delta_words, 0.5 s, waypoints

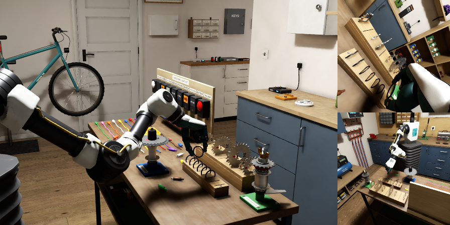R 108 444 1173, 25 93 -27, 86 -9 50, 24, tips 15 18 125, 15 72 126, 7 43 71, -10 41 63, -21 40 57. Base. Camera 581, 0 25 97, 100 -1 0

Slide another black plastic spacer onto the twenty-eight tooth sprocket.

R left 97 up 46 away 82 tipnear 29 ccw 6 tipright 19 close 15t500503500i500496500m500500500r500500500l500500500 B500500500
